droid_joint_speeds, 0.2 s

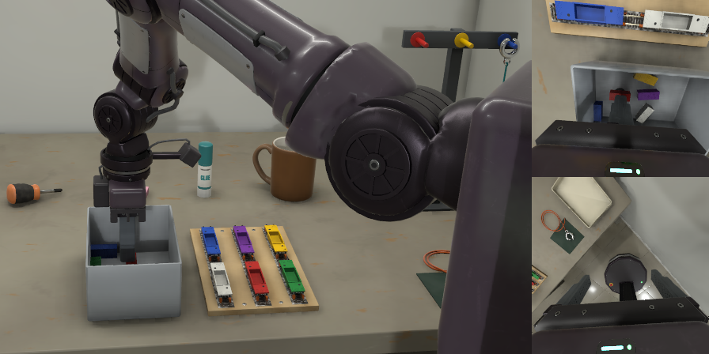R joints 157 -4 -136 98 -27 60 -161, 442 29 264, 0 0 -100, 0 -100 0, 110. L joints -5 116 -44 83 -43 31 37, 287 674 32, 0 0 -100, -78 -63 0, 0. Torso joints 654. Camera -546 25 588, 82 43 -38, 48 -87 6

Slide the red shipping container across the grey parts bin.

[0.01, 0.01, 0.00, 0.01, 0.00, -0.01, 0.00, 0.00, 0.11, 0.07, -0.05, 0.07, -0.02, 0.02, 0.06, 0.75, 0.000]
